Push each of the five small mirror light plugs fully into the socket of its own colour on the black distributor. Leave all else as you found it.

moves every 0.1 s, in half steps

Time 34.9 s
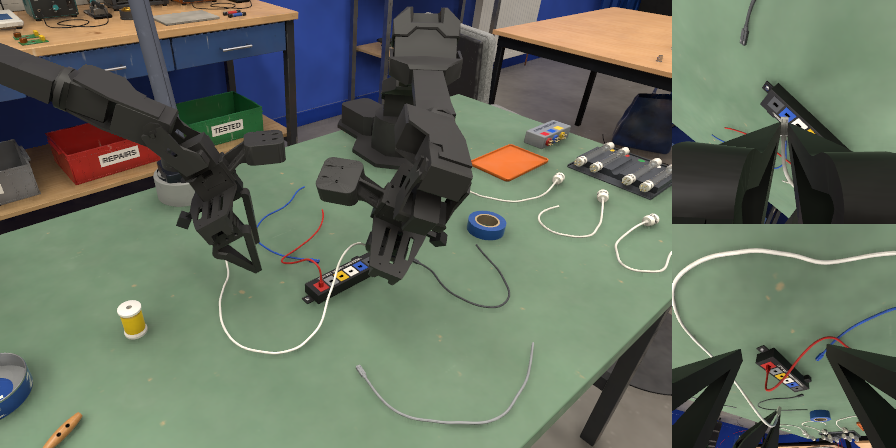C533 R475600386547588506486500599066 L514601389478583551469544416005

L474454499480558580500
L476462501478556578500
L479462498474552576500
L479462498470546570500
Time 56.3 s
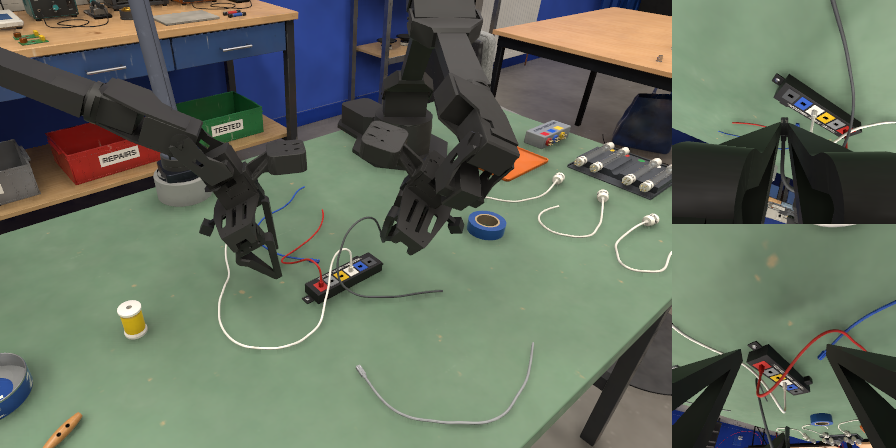C533 R481604387547588507486500599066 L518598394460581543461528412005

L474494502471570534500
L472506509472568533500
L475518513479554525500
L479530515484538519500
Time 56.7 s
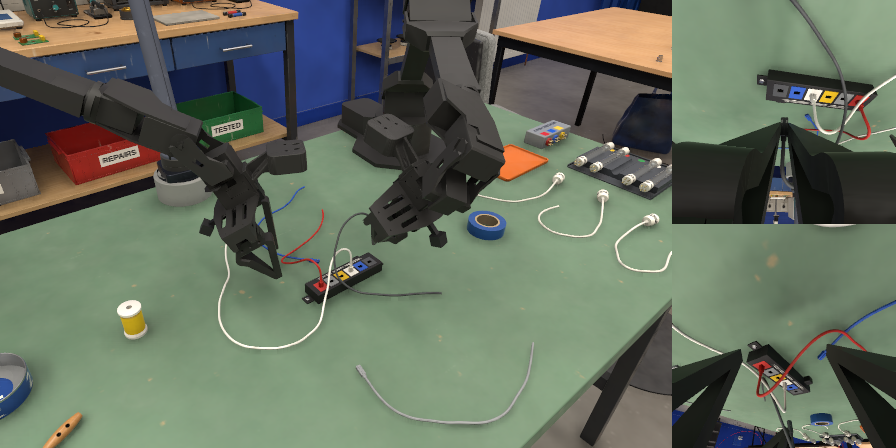C533 R481604387547588507486500599066 L515599395462580546430508429005

L485536516491522512500
L490534513
L493524508
L495512504
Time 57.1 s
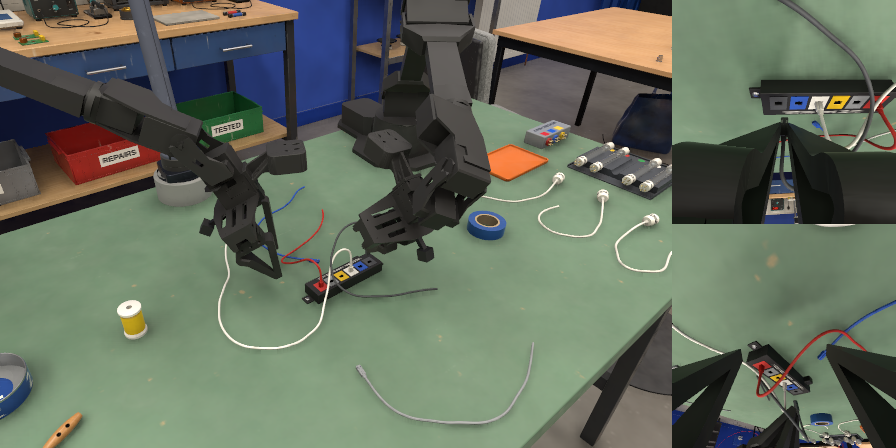C533 R481604387547588507486500599066 L513606397462580547422500437005

hold
hold
hold
L502492496503500508500
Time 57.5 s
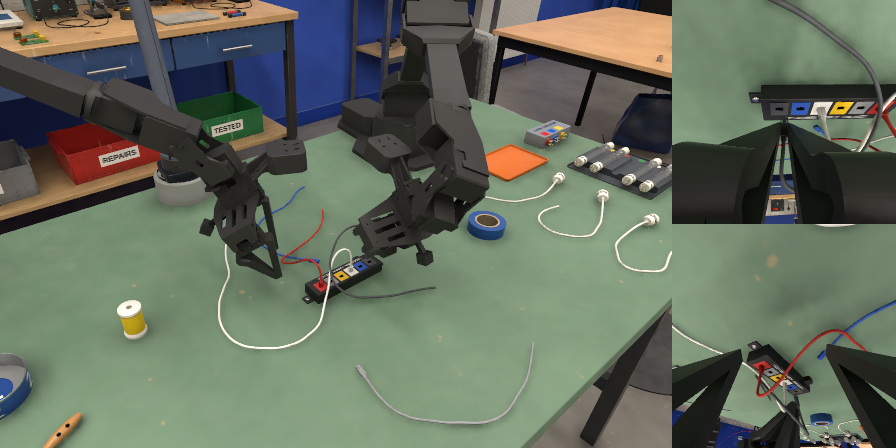C533 R481604387547588507486500599066 L513607397462580547422500437005

L507490492506498515500
L510494493508498517500
L511496492
L507498492
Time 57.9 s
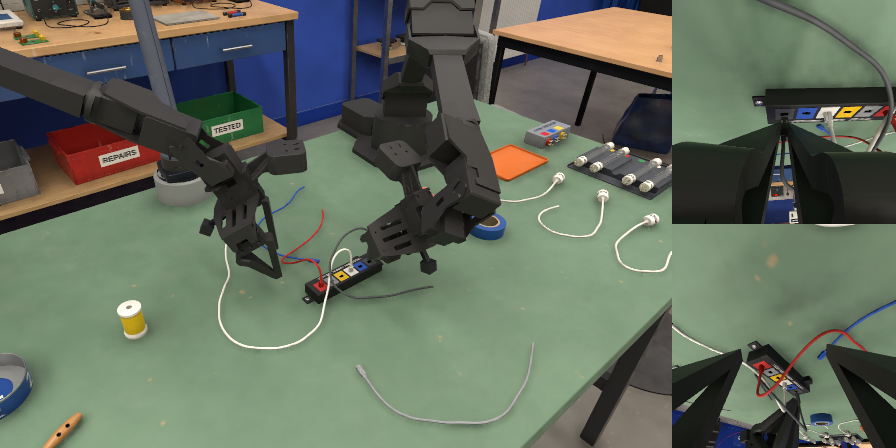C533 R481604387547588507486500599066 L515609398457574551422499437005

L500496493497498502500
L498496494
hold
L501488494496500501500
L501480494493500500500
L502478499
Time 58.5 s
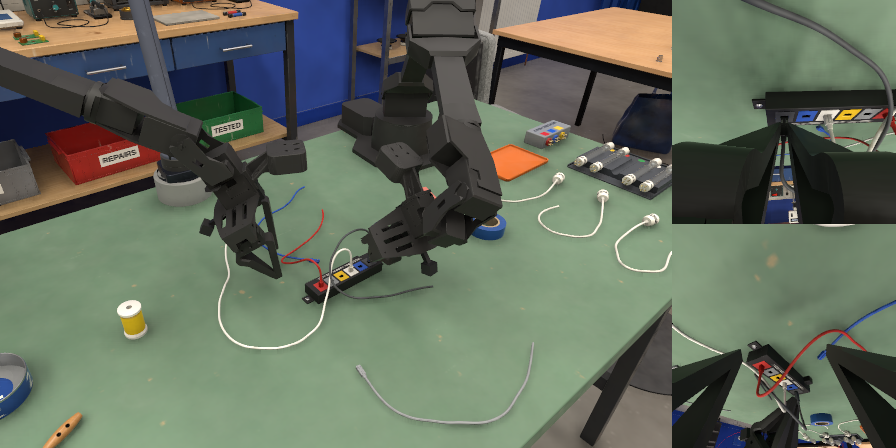C533 R481604387547588507486500599066 L514609398457574551423498437005

L503482500
L505486496502498499500
L506494491512498499500
L506498488519496498500
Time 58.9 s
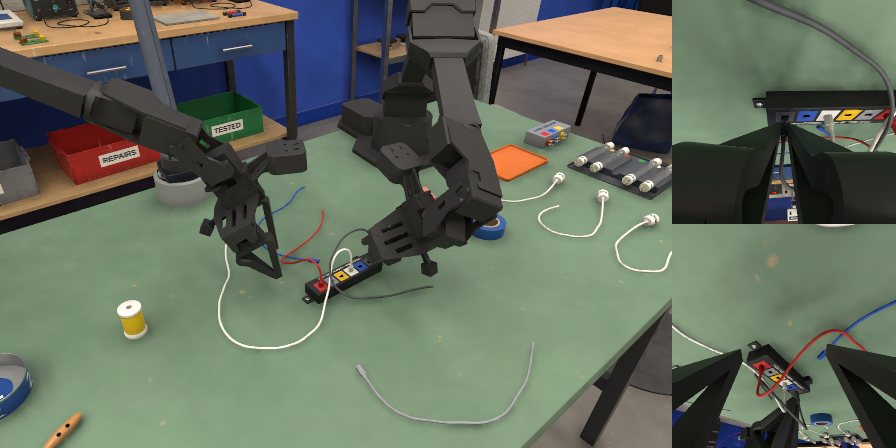C533 R481604387547588507486500599066 L514609398456573553423500436005

L505502486520496497500
L506502488513498498500
L508504487
hold
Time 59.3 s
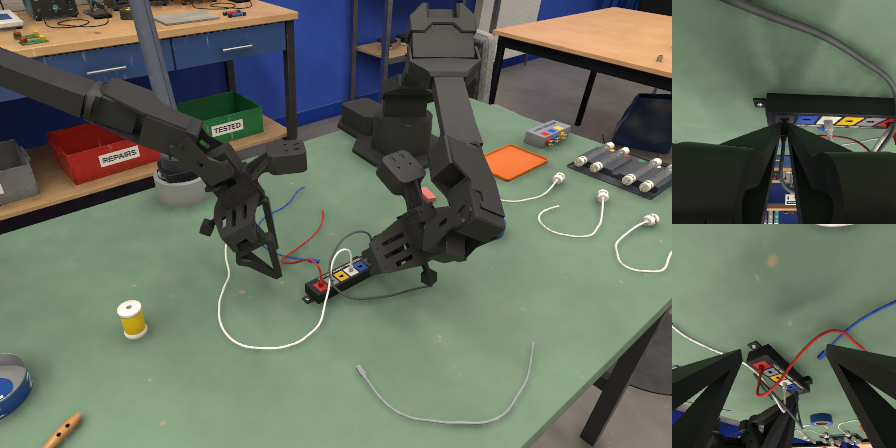C533 R481604387547588507486500599066 L514610397456568559423506436005

hold
L507502490
hold
hold
L503502490496500495500
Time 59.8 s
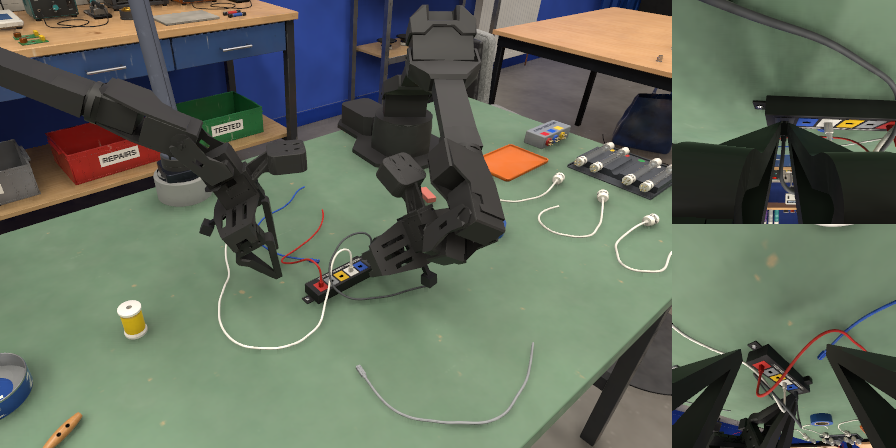C533 R481604387547588507486500599066 L514610397457567560423507437005

L500504493498500494500
hold
L500504493
L500504493496502495500
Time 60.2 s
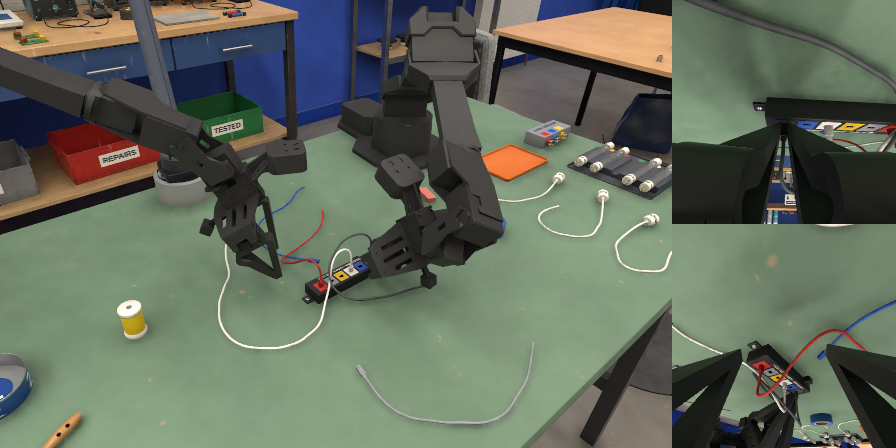C533 R481604387547588507486500599066 L514611397457567560423508437005

L499504496
L498502494
L498498494496500498500
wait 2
L496498495496500498510
L496498495496500498508
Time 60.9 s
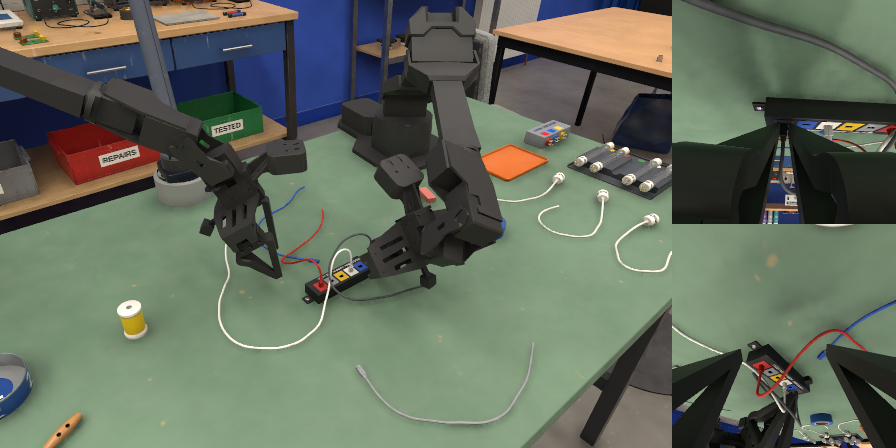C533 R481604387547588507486500599066 L514611397457568560423507436011

L500498497
hold
L500490500490502490500
L496476501475502479500
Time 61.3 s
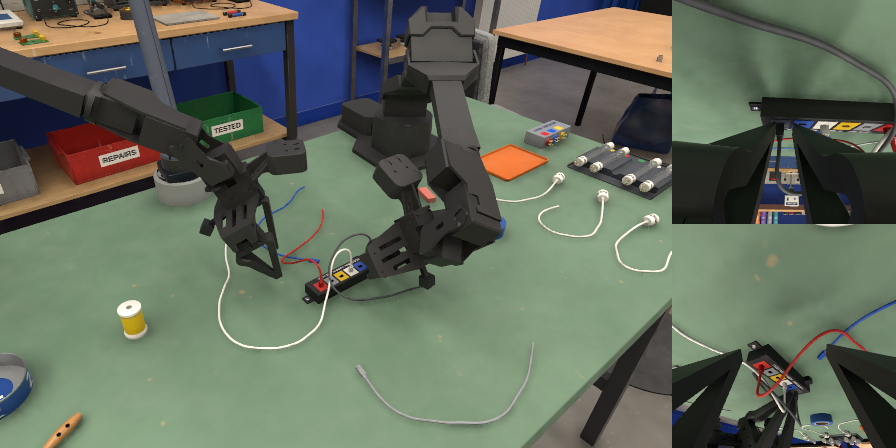C533 R481604387547588507486500599066 L514611397458568559423507436013

L495468504461504467500
L495466504451506461500
L494464502453506467500
hold
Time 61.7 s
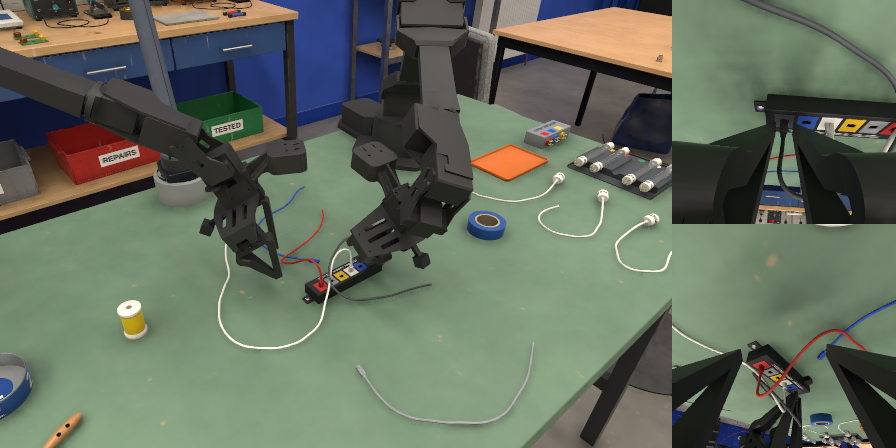C533 R481604387547588507486500599066 L514610398473585545423509437013

L498470497480502490500
hold
hold
L498472494493500500487
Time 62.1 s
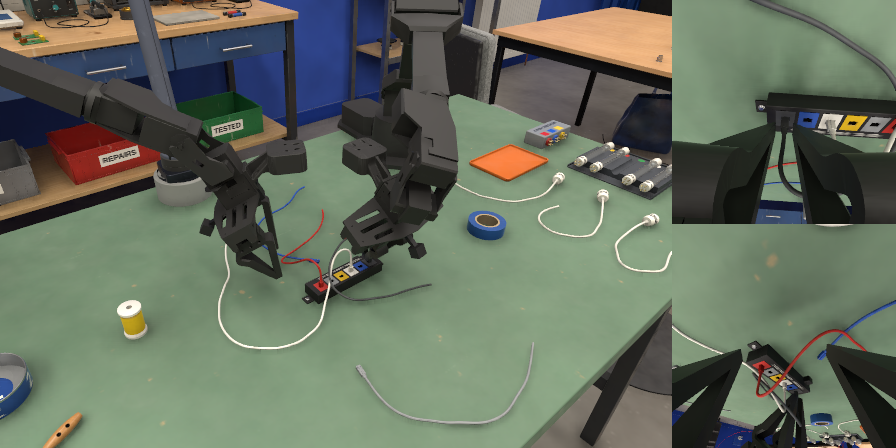C533 R481604387547588507486500599066 L514610398477588541423509437013

hold
hold
hold
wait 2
L502484496493498500500
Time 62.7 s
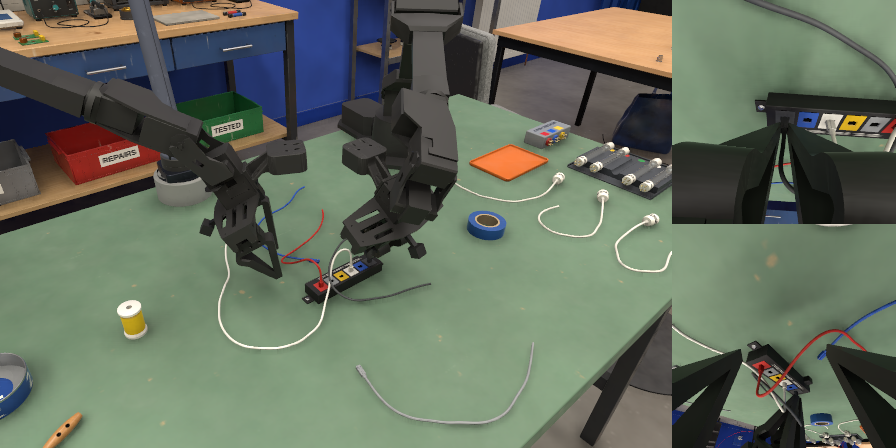C533 R481604387547588507486500599066 L514610398477589541423509437005

L508494497492498503500
L510504497494498502500
L512510499
L512512499499498498500
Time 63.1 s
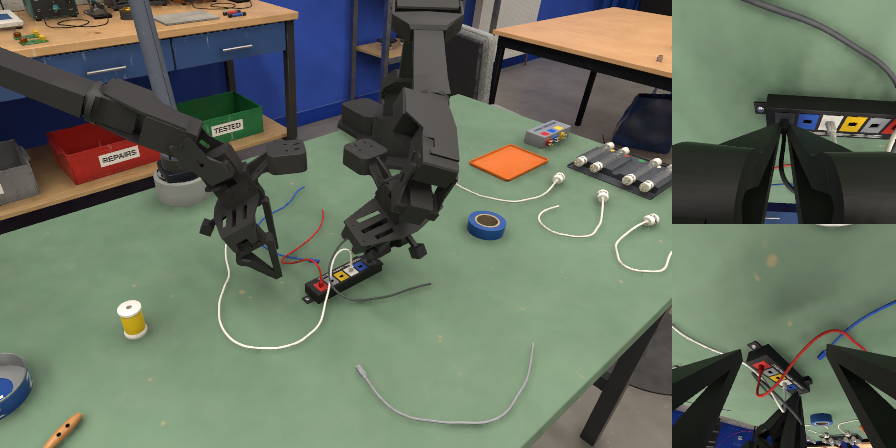C533 R481604387547588507486500599066 L514610398476589539423507437005

hold
L509502498499498498500
L505492496496498501500
L505490496
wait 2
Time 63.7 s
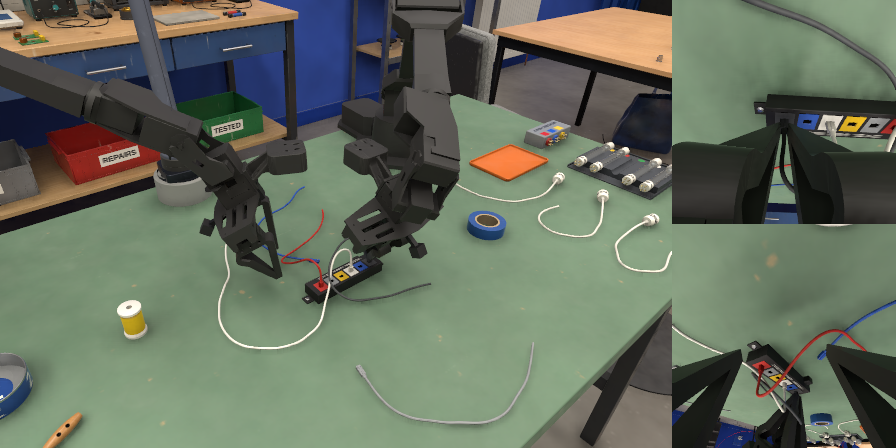C533 R481604387547588507486500599066 L514610398476589538423507436005

L505490496497498500510
L505490496497498500508
hold
hold
L501482492496500501500
L498468487491500502500
L495462484488500501500
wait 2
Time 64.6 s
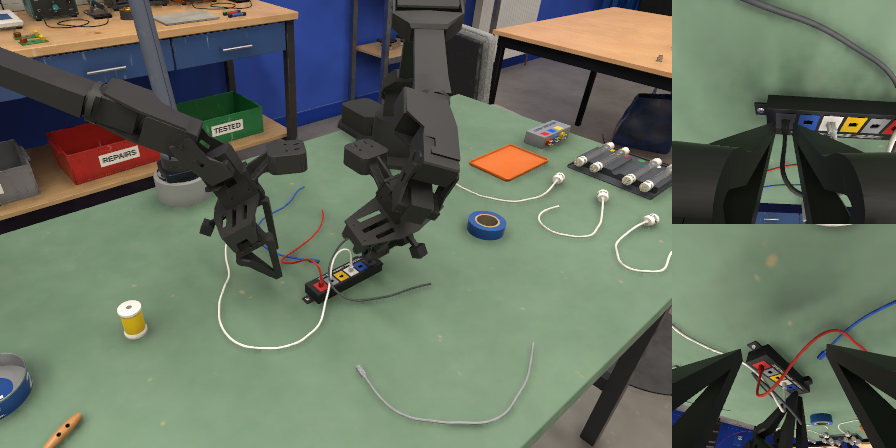C533 R481604387547588507486500599066 L514610398476589538423507436013

R498458494 L498466484491500502500
R482440483500500493500 L504468485493498500500
R449418468 L509458478496498501500
R418398454 L513444473494498499500
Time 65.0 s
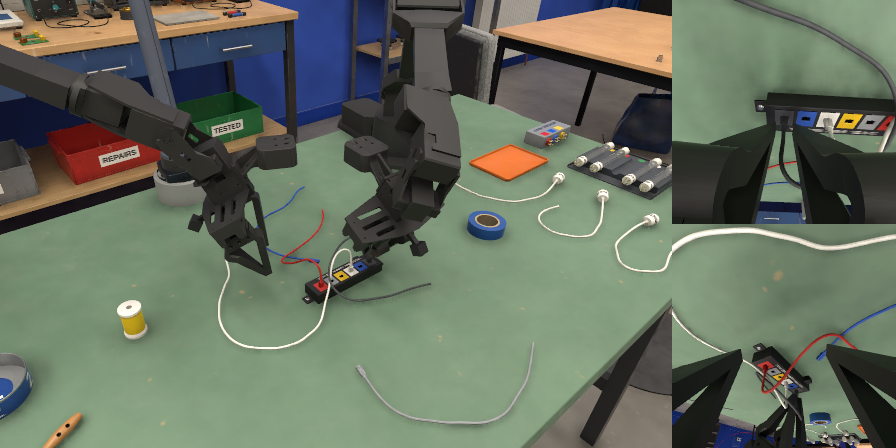C533 R476600385546588507485500599066 L514608397476589539423507436013

R385396446 L507416462490496493500
R362404445500502493500 L495394456484492482500
R361422456501502494500 L471388457478484467500
R376442470 L442392466469478451500
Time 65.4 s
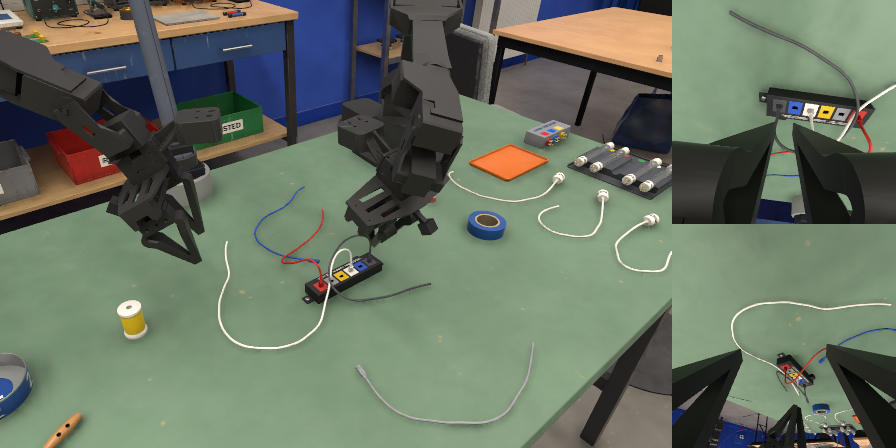C533 R456589377547588506486500599066 L515598392485593534430514430013

R410460482 L409402475460470440500
R441470491 L390414487452464431500
L385444506448460427500
R488478497 L390474527446460423500
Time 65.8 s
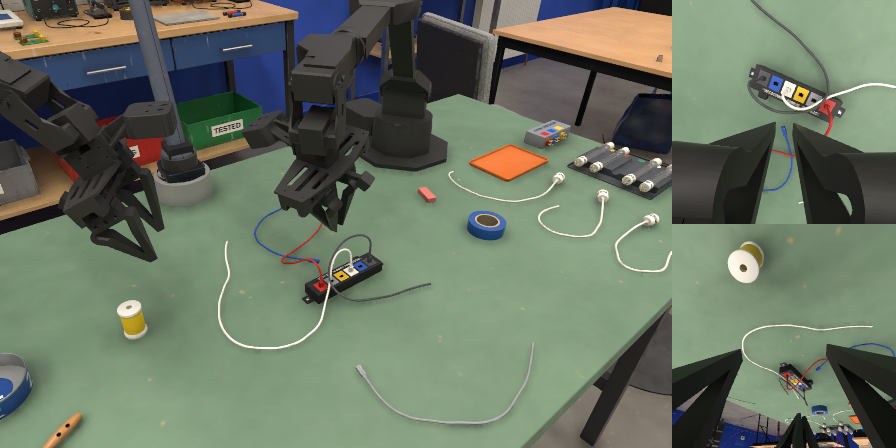C533 R446587376547588507486500599066 L499592392519597516456523413013

L403498544442464426500
L420522557443470430500
L440540557449480441500
L457550549457488452500
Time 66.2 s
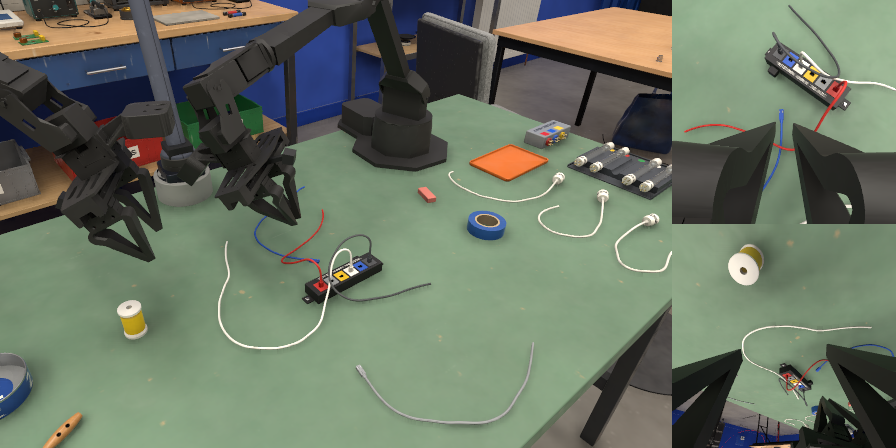C533 R446587376547588507486500599066 L487595399550587497477510403013

L477550532468494467500
L495544516479498478500
L508532501
L514520492494498495500
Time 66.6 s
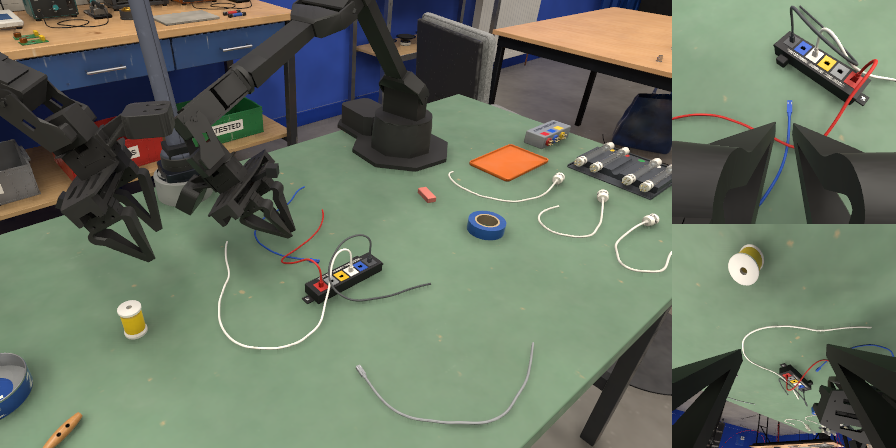C533 R446587376547588507486500599066 L484605404563577488480500402013

L511508492
hold
hold
hold
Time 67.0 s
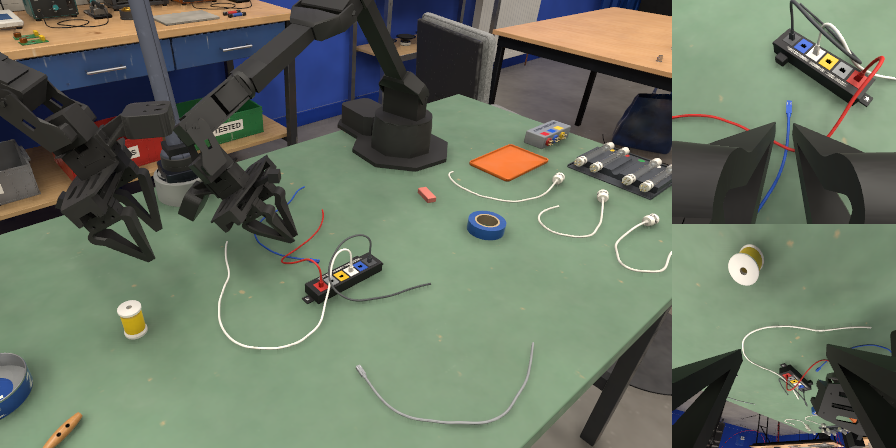C533 R446587376547588507486500599066 L485606404563576488481500402013

L511496492497498502503
L518504487
L530514480
L541522477
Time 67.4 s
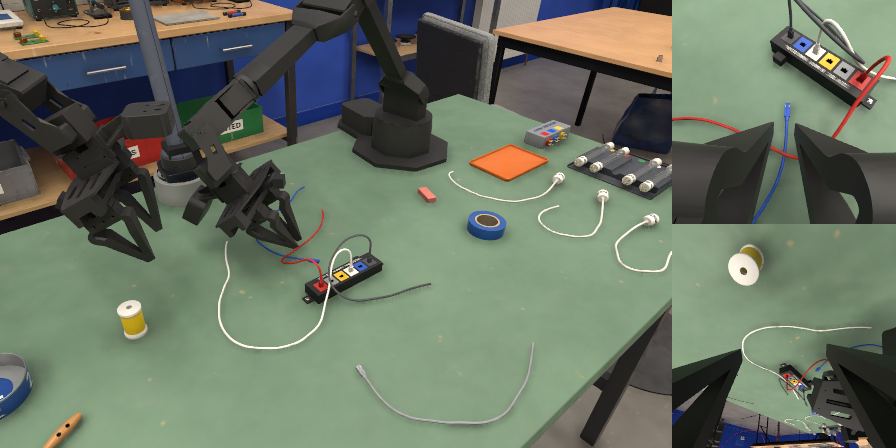C533 R446588376547588507486500599066 L487608402563577487481500402016

L543526478
L540526483
L527518490497498500500
L517508492
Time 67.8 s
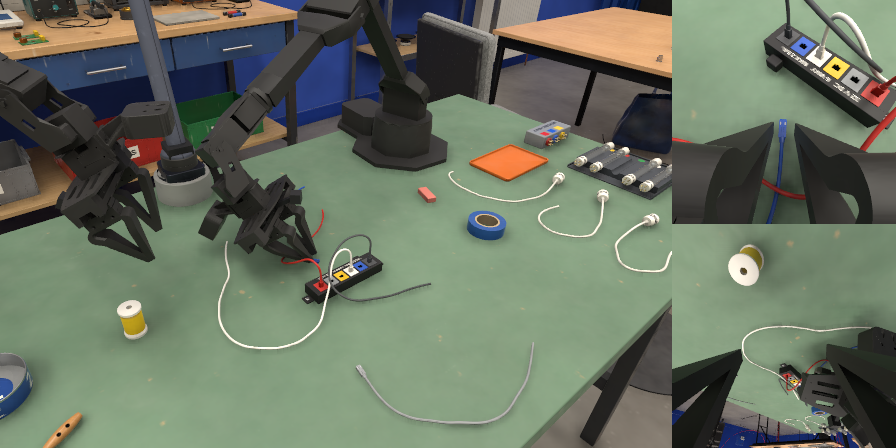C533 R446588376547588507486500599066 L492613401563577488481500402016

hold
hold
hold
L495492496
L488492497497498502500
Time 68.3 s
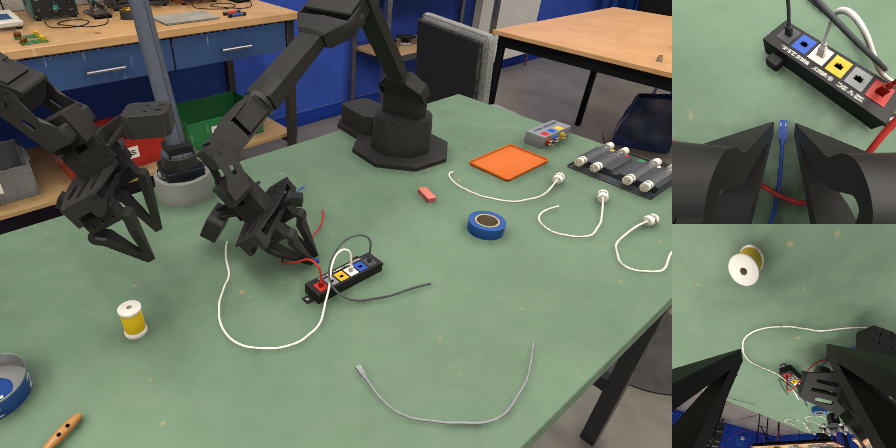C533 R445588376547588507486500599066 L492614401563577488481500402017

L487496500
L490504503498500501500
L490508503
L488510504
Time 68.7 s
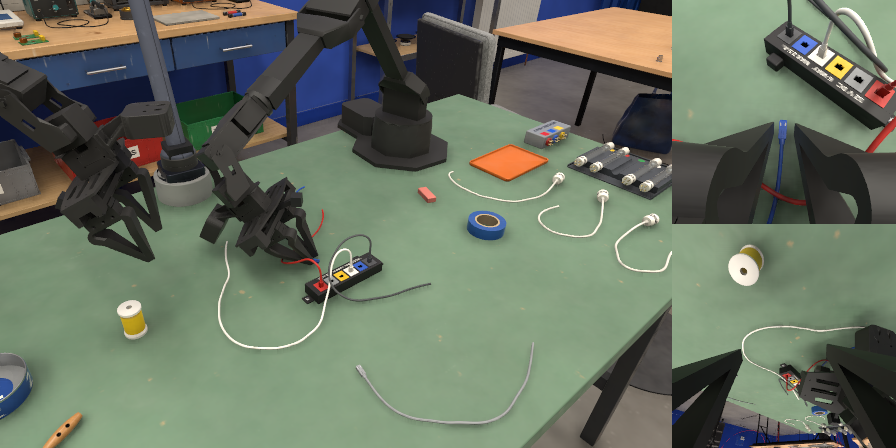C533 R445588376547588507486500599066 L492614401564576488482499402016

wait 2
L484486499499502506500
L482466496496502508500
L481460494
L482462496
L487478500496502505500
